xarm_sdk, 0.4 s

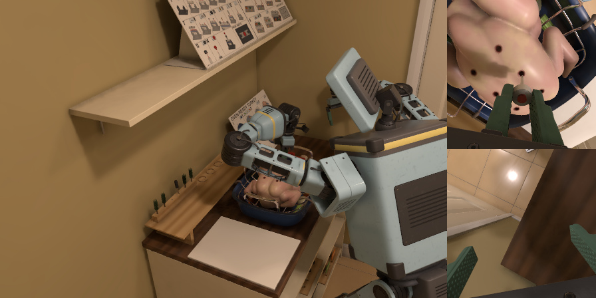R 593 -204 226, -27 -10 -96, 21 96 -16, 110. L 378 251 240, 1 11 -99, -96 29 3, 21. Base. Camera -855 936 1097, 82 -29 -49, -36 -93 -7
right.set_servo_cartesian([592.5, -203.8, 225.7, -170.7, -14.0, 165.2])
right.set_gripper_position(850)
left.set_servo_cartesian([377.7, 250.8, 239.7, 178.5, 6.2, -107.1])
left.set_gripper_position(161)
base.move(0.0, 0.0, 0.0)

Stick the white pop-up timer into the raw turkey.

right.set_servo_cartesian([592.6, -203.7, 225.6, -170.7, -14.0, 165.2])
left.set_servo_cartesian([379.8, 256.9, 221.7, 178.5, 6.2, -107.2])
left.set_gripper_position(139)
base.move(0.0, -0.1, 0.0)
